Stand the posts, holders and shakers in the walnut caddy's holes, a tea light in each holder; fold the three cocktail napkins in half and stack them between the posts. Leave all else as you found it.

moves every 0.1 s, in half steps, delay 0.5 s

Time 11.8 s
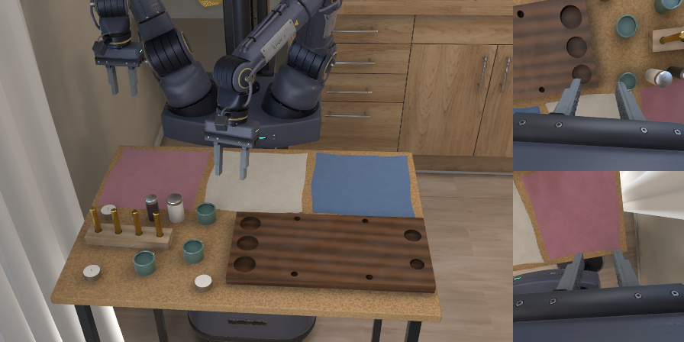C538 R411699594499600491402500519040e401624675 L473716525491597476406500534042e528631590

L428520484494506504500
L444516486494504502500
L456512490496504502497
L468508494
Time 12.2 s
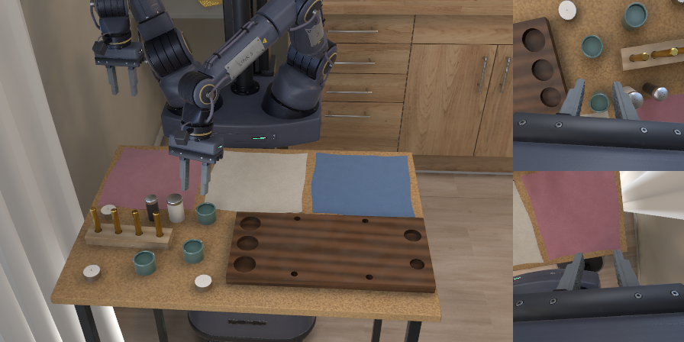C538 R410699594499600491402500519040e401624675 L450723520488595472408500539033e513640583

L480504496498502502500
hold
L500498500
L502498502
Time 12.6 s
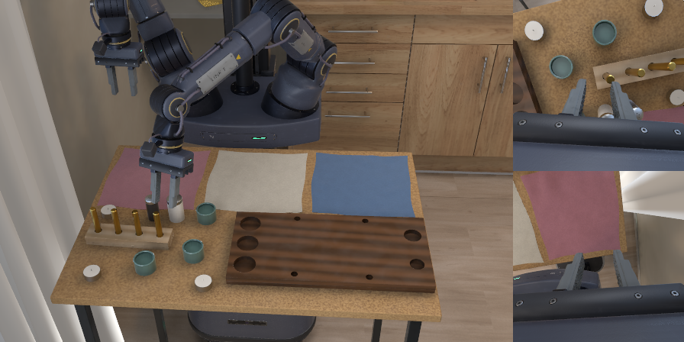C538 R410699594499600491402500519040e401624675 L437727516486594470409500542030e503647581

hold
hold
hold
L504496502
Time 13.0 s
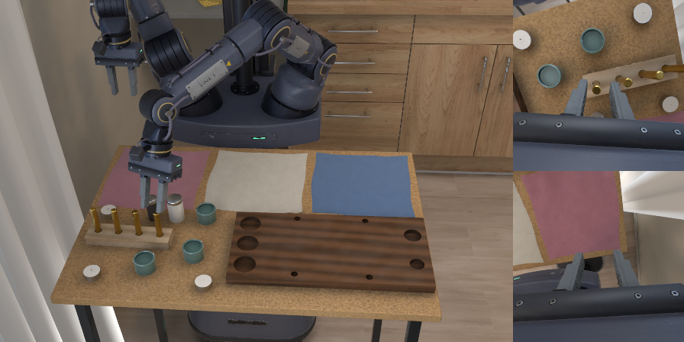C538 R410699594499600491402500519040e401624675 L434728516485594469410500543030e501649580

R504498504
hold
L504498502
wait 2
L502506502
L502516502
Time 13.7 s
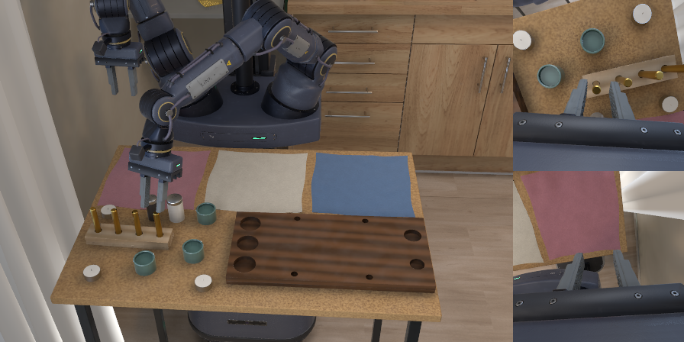C538 R411699594499600491402501519040e401624675 L434728516485594469410500543030e502648580

L502530502
L504538502500500500497
L504542502500500500497
L502542500
L502532500
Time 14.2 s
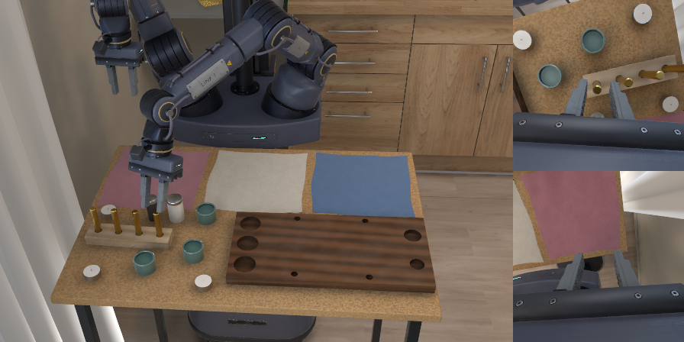C538 R411699594499600491402501519040e401624675 L434729516485594469410500543030e501649580

L502520502
L504508502
hold
hold
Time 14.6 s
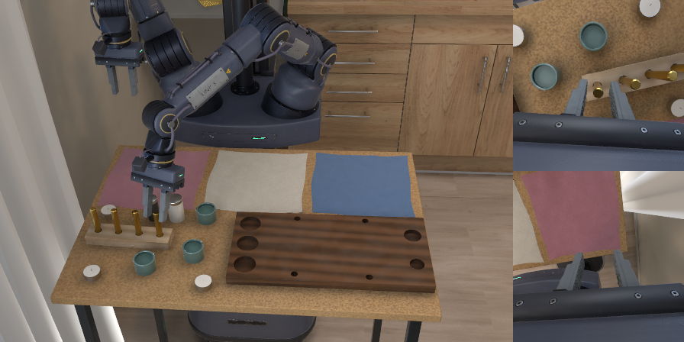C538 R411699594499600491402500519040e401624675 L434738516485594469410500543028e500652578

L500498502500500500492
hold
L502498502
L502498502500500500492
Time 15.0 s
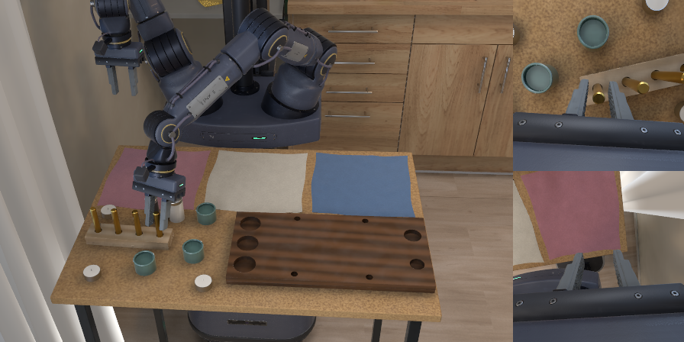C538 R411699594499600491402500519040e401624675 L434741516485594469410500543027e499653578

hold
L502498502500500500494
hold
hold
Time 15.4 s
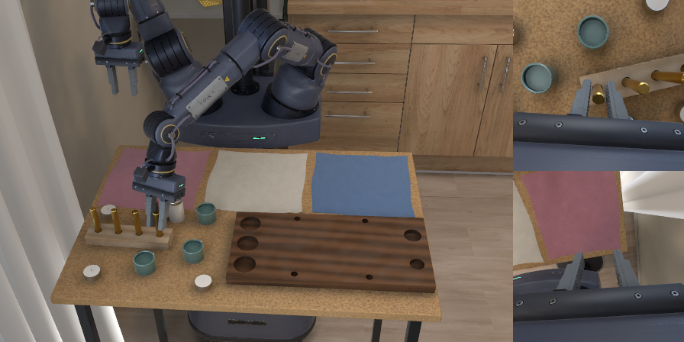C538 R411699594499600491402501519040e401624675 L434741516485594469410500543014e499653578

hold
hold
hold
hold
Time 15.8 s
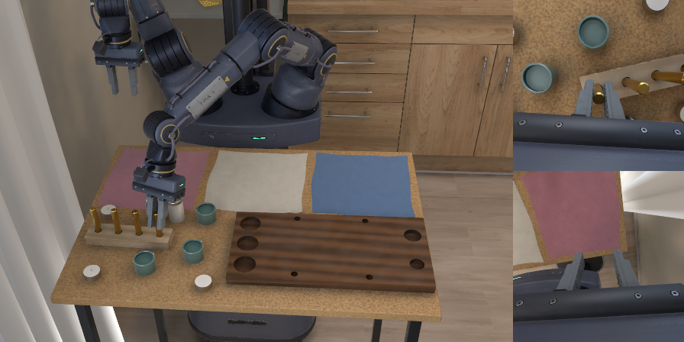C538 R411699594499600491402501519040e401624675 L434741516485594469410500543013e499653578

L502488502
L502478502e510496498
L502466502
L504458500
L502450502
L508446500
L534456492500496500500
L564468482500492500500
L586484474500490500500
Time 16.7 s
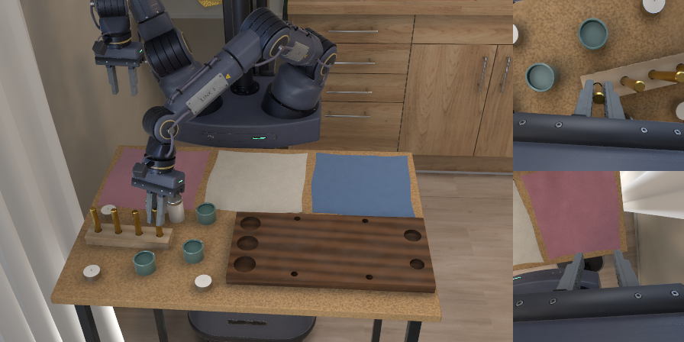C538 R411699594499600491402501519040e401624675 L434735516485594469410500543013e501651578

L598492470500488500500
L602498470500486500500
L604498470500486500500
L602498470500488500500
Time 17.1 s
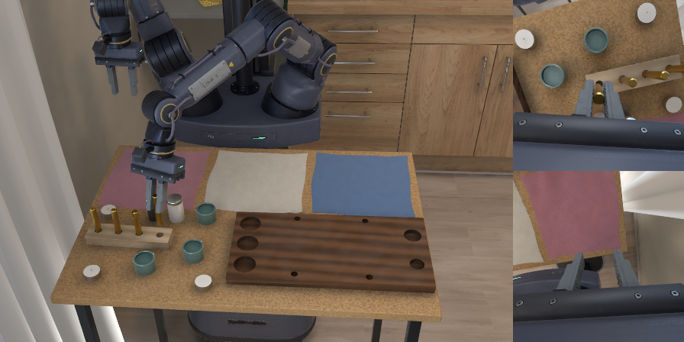C538 R411699595499600491402501519040e401624675 L439727514486594469409500541013e506647580

L606496468500488500500
R502498502 L606498468500486500500
L604498470500486500500
L602498470500486498500
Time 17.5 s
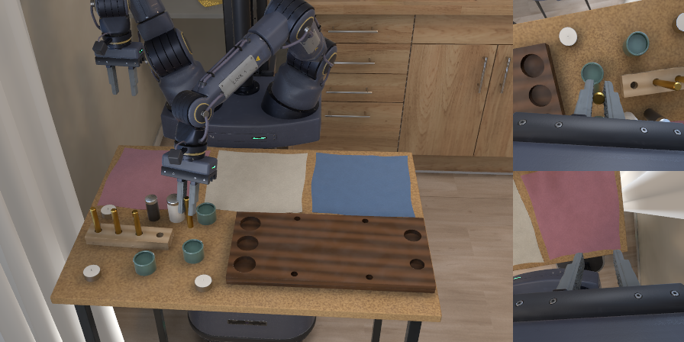C538 R411699594499600491402501519040e401624675 L459726507489594468406500533013e518642579

L604498470498488498500
L602496470498488500500
L604498470500486500500e550510494
L600498470500486500500
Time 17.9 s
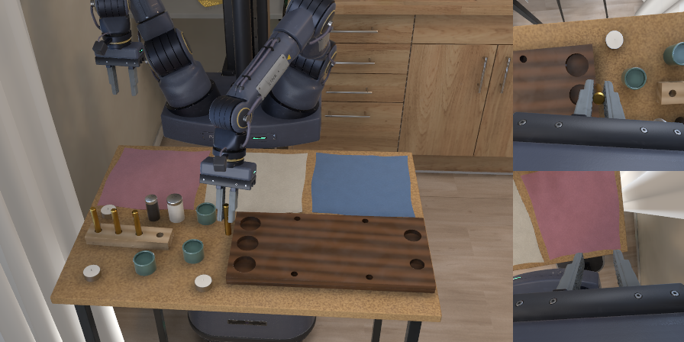C538 R411699594499600491402501519040e401624676 L484726500492594467403500523013e529641579

L600498468500488500500
L600496470500488500500
L602496470498486500500
L600498470498486500500
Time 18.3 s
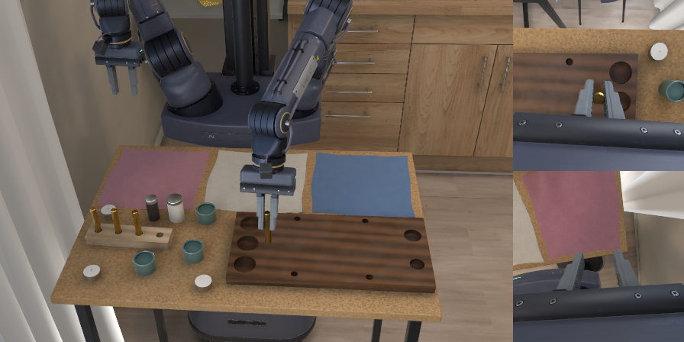C538 R411699594499600491402501519040e401624676 L506725493496594466401500513013e539642579

L598498472500488500500
L590498474500488500500
L574500478500490500500
L556508484498494498500
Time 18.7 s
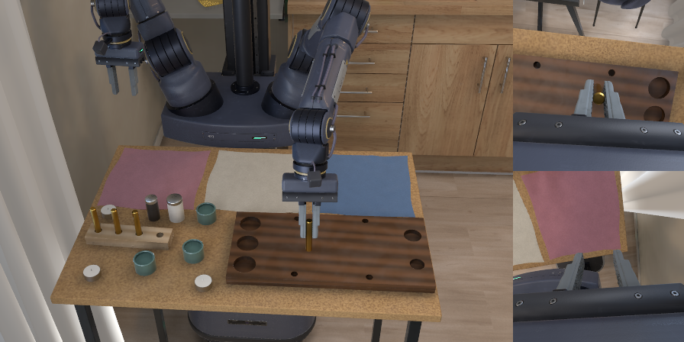C538 R411699594499600491402500519040e401624676 L525725486499594466400500505013e547645577

L536518490498496500500
L518520498
L504516502500498500500
L498510502
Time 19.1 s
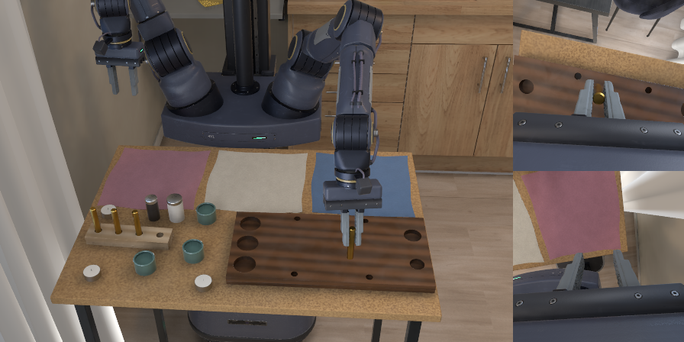C538 R411699594499600491402500519040e401624676 L545725480501594466400500495013e553650575

L498502502
hold
hold
hold
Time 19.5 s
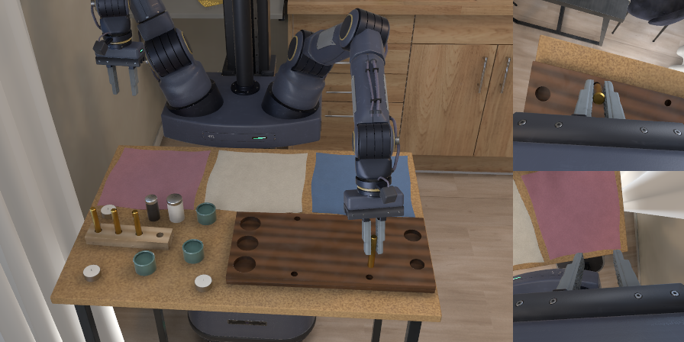C538 R411699594499600491402500519040e401624676 L552729478502594465400500493013e555653574

hold
L498498502
hold
hold
hold
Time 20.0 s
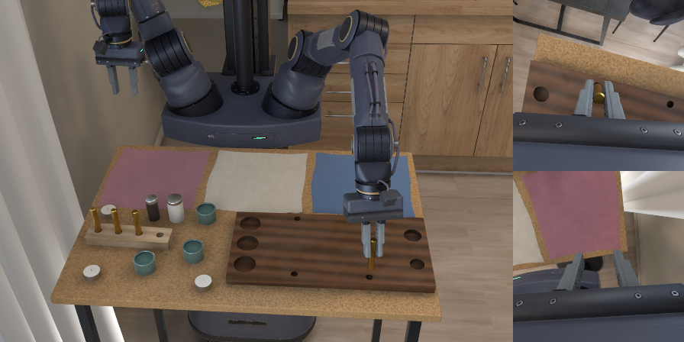C538 R411699594499600491402500519040e401624676 L552730478503594466400500492013e555653573

L500500504
L500504504
L500508504
L502510502
L502510502
L502508502
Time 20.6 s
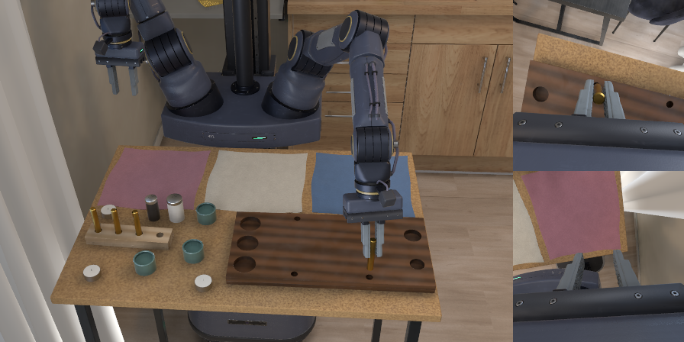C538 R411699594499600491402500519040e401624676 L551731478503594466400500492013e555653573

L500508504
L500508504
L500508502
L500506502
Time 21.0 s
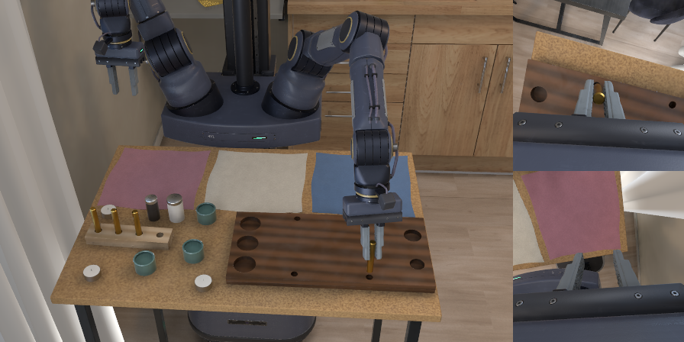C538 R411699594499600491402500519040e401624676 L551733478503594466400500492013e555654573

L500506502
L500506502
L500506502
L500506502
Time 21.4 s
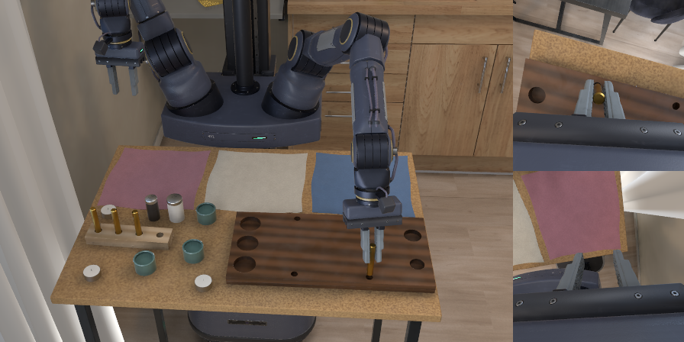C538 R411699594499600491402500519040e401624676 L552736478503594466400500492013e555655572

L500506504
L500506504
L498506502
L498506502
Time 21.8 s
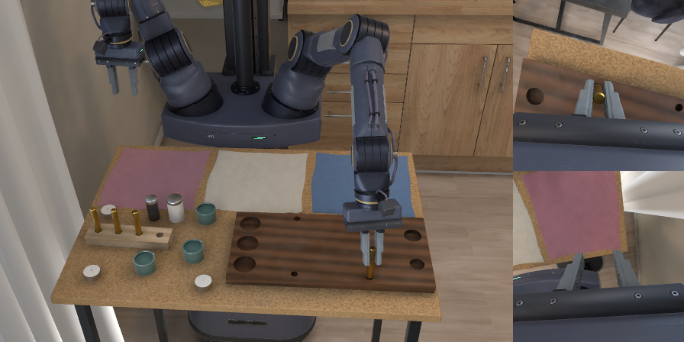C538 R411699594499600491402500519040e401624676 L552737478503594466400500492013e555655572

L500506502
L500506502
L500506502
L500498502
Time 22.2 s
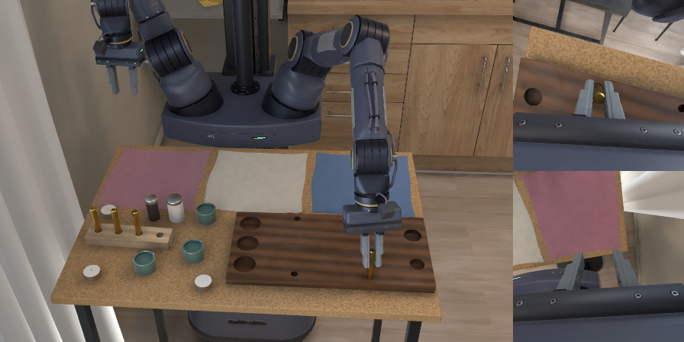C538 R411699594499600491402500519040e401624676 L552739478503594466400500492013e555656572

hold
hold
hold
hold
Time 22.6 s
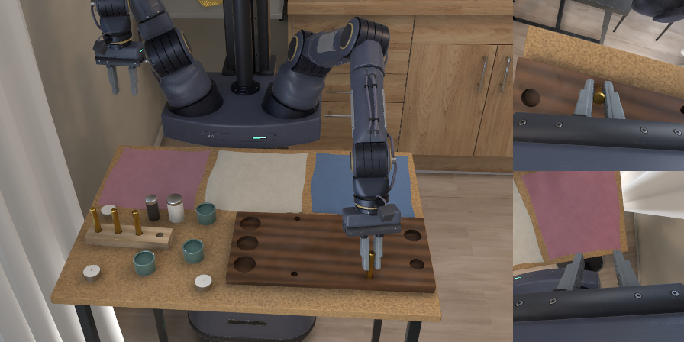C538 R411699595499600491402500519040e401624676 L552740478503594465400500492013e555656571

hold
L500498502500500500515
hold
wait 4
L500490502
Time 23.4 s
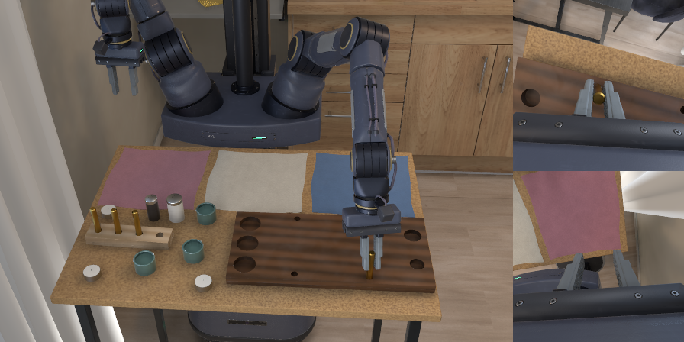C538 R411699594499600491402500519040e401624675 L552740478503594466400500492013e555656571

L500478502
L500462502
L498450502
L496440502
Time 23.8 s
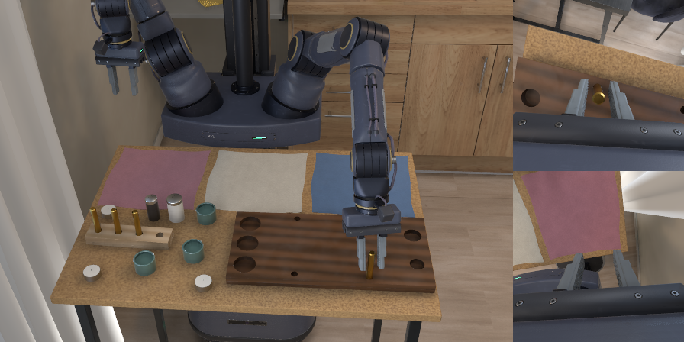C538 R411699594499600491402500519040e401624676 L552740478503594466400500492028e555656571

L490436506500502500500
L458450514500506500500
L424470524500510500500
L404488530500512500500
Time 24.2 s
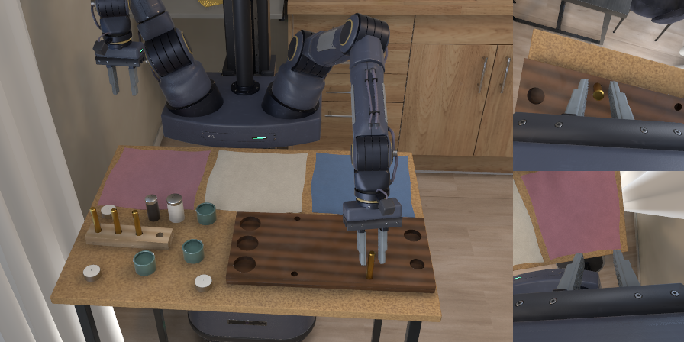C538 R411699594499600491402500519040e401624676 L551732478503594466400500492028e555654573

L402496532500512500500
L402500532500512500500
L400500532500512500500
L396500534500514500500
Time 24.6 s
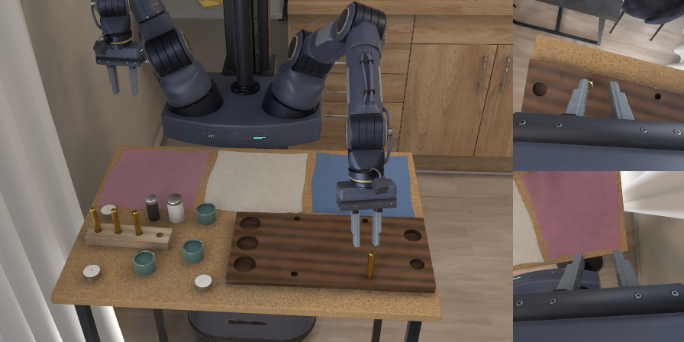C538 R411699594499600491402500519040e401624675 L540723482501594466400500498028e552648576

L402500532500512500500
L400498532500512500500
L400500532500512500500
L400500534500514500500
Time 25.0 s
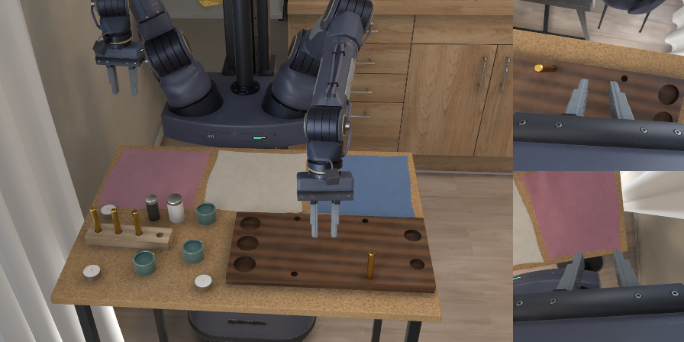C538 R411699594499600491402500519040e401624675 L518723488498594465400500507028e544643579

L402500532500514500500
L400498532500512502500e460506496
L402500532500512502500e460508496
L400498532500512500500e454508496
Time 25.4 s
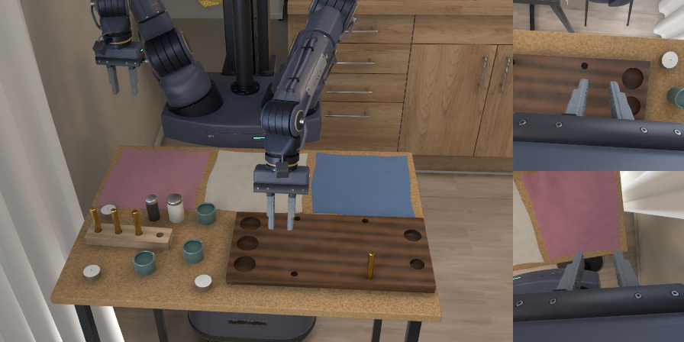C538 R411699594499600491402500519040e401624675 L497723495495594466401501516028e535640580

L398498534500514500500e446510498
L400500534500512500500e446512500
L404500532500512500500
L400500532500514502500
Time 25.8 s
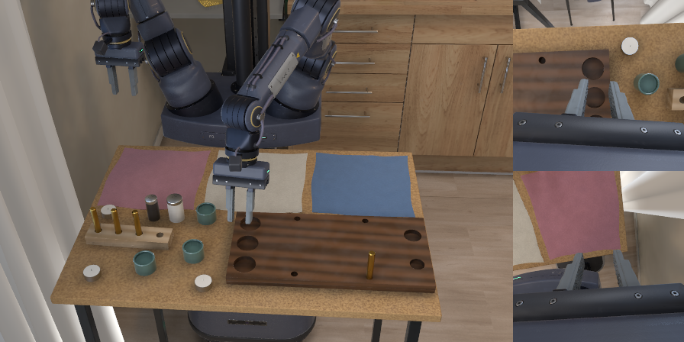C538 R411699594499600491402500519040e401624675 L478723500492594466403500524028e526641580

L400500532500514502500
L398498534500512500500
L400498534500512500500
L410498530500512500500
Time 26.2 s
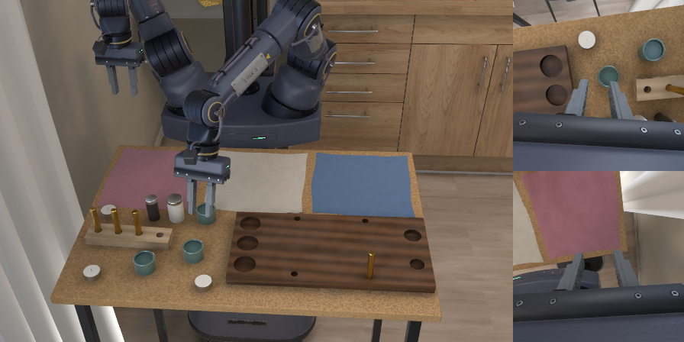C538 R411699594499600491402500519040e401624675 L456724507489594467406501533028e515643580

L424502526500510500500
L446514520500506502500
L470528512500504502500
L490528504
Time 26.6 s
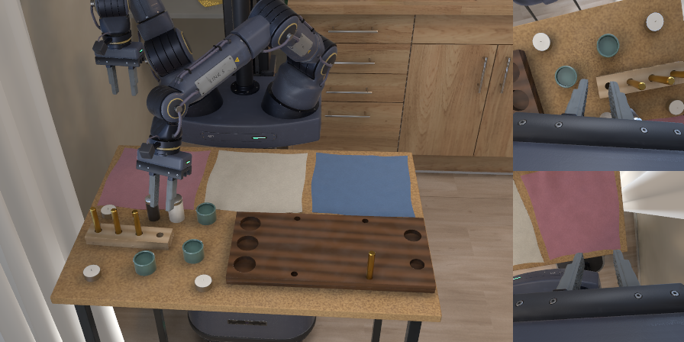C538 R411699594499600491402500519040e401624675 L435724514486594469409500542028e501648580

L498520502
L502510502
hold
hold
